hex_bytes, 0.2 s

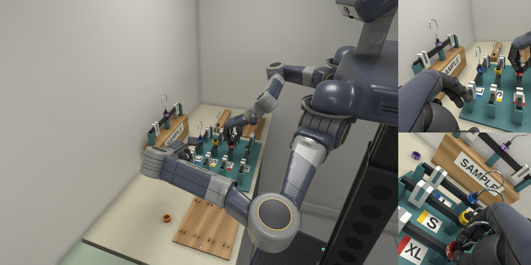R 126 585 874, -7 100 3, -93 -8 35, 8, tips 15 35 124, 21 59 125, 4 56 125, -13 52 122, -28 53 109. L -52 506 639, 43 83 34, 29 23 -93, 38, tips 15 -20 124, 24 -73 125, 6 -73 126, -10 -40 66, -22 -39 59. Base. Camera 698, -2 52 85, 100 3 0

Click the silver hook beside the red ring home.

7FC7F77FD800800800D8F7FF7DE80280482C8018018288008008257FF8008267FF8008008008008008009A6800800800800800800800800800800800800800800800800800800
